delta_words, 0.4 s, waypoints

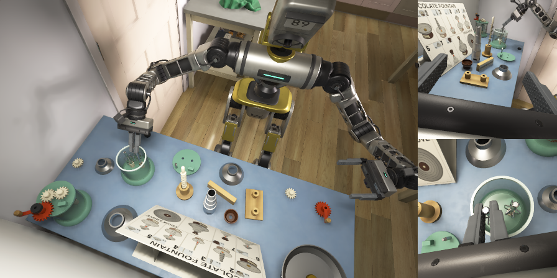R -245 749 407, -13 78 -61, -98 0 21, 8. L 478 691 279, -100 7 0, 1 8 100, 110. Base. Camera 926, 3 85 52, 100 -4 0

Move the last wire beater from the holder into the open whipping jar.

R down 25 tipaway 0 close 8 L right 0 B500500500
